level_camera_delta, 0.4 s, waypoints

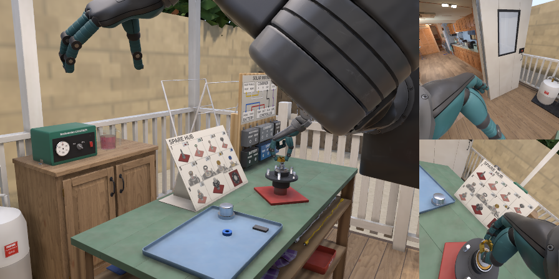R 303 373 1396, 1 100 -1, -95 1 32, 27, tips 15 25 124, 23 67 126, 7 67 125, -10 42 56. L -174 -3 593, -28 88 39, 85 5 52, 96, tips 15 12 123, 21 -106 124, 4 -106 125, -13 -107 122. Base. Camera 1421, 0 21 98, 100 -2 0

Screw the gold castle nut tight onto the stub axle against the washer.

R509500520500500500486t502521494i498488497m499490496r500500500 L500500500 B500500500
